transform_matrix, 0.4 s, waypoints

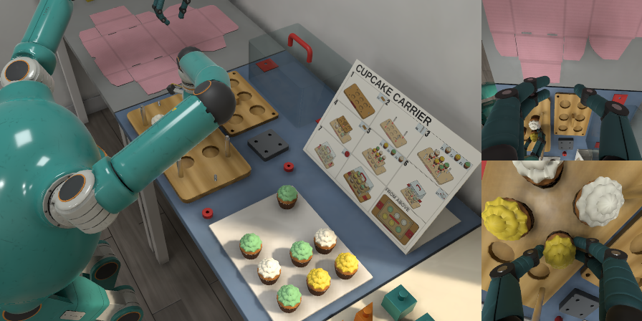R 467 51 50, 0 1 -100, 79 61 1, 41, tips 0 -33 145, 12 25 146, -12 24 146. L 577 400 201, -1 0 -100, 100 0 -1, 37, tips 0 28 146, 12 -26 147, -12 -26 147. Base. Camera 27 -941 1044, 35 59 -73, 86 -52 -1
right matrix: -0.612 0.791 -0.001 0.467 0.791 0.612 0.013 0.051 0.011 0.008 -1.000 0.050; gripper: 0.041; thumb: 0.000 -0.033 0.145; index: 0.012 0.025 0.146; middle: -0.012 0.024 0.146
left matrix: 0.000 1.000 -0.007 0.577 1.000 0.000 -0.001 0.400 -0.001 -0.007 -1.000 0.201; gripper: 0.037; thumb: 0.000 0.028 0.146; index: 0.012 -0.026 0.147; middle: -0.012 -0.026 0.147
base: 0.000 0.000 0.000

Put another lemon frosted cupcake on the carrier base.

right matrix: -0.612 0.791 -0.001 0.467 0.790 0.612 0.013 0.051 0.011 0.007 -1.000 0.046; gripper: 0.026; thumb: 0.000 -0.028 0.144; index: 0.012 0.021 0.146; middle: -0.012 0.021 0.146
left matrix: 0.000 1.000 -0.007 0.577 1.000 0.000 -0.001 0.399 -0.001 -0.007 -1.000 0.201
